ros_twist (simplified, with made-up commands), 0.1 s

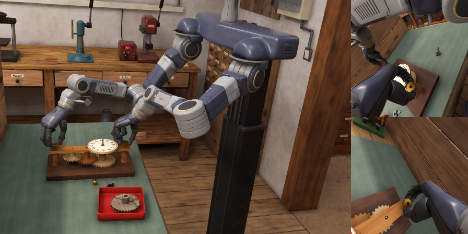R 655 -109 122, 0 0 -100, 93 38 -1, 20, tips 15 30 124, 24 66 125, 6 64 125, -10 42 56, -22 42 51. L 403 -53 122, 0 1 -100, -74 67 1, 20, tips 16 -30 124, 24 -64 125, 6 -66 125, -10 -43 56, -22 -42 51. Base. Camera 870 1187 777, -44 -81 -38, -89 45 9

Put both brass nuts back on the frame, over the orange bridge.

right_twist: {linear: {x: 0.000, y: 0.000, z: 0.000}, angular: {x: 0.02, y: 0.00, z: -1.23}}
right_gripper: {position: 0.005}
right_thumb: {thumb_x: 0.000, thumb_y: 0.000, thumb_z: 0.000}
right_index: {index_x: 0.000, index_y: 0.000, index_z: 0.000}
right_middle: {middle_x: 0.000, middle_y: 0.000, middle_z: 0.000}
right_ring: {ring_x: 0.000, ring_y: 0.000, ring_z: 0.000}
right_little: {little_x: 0.000, little_y: 0.000, little_z: 0.000}
left_twist: {linear: {x: -0.003, y: 0.006, z: -0.002}, angular: {x: 0.08, y: 0.02, z: -1.16}}
left_gripper: {position: 0.005}
left_thumb: {thumb_x: -0.014, thumb_y: 0.008, thumb_z: -0.003}
left_index: {index_x: 0.000, index_y: 0.000, index_z: 0.000}
left_middle: {middle_x: 0.000, middle_y: 0.000, middle_z: 0.000}
left_ring: {ring_x: 0.000, ring_y: 0.000, ring_z: 0.000}
left_little: {little_x: 0.000, little_y: 0.000, little_z: 0.000}
cmd_vel: {linear: {x: 0.000, y: 0.000}, angular: {z: 0.00}}
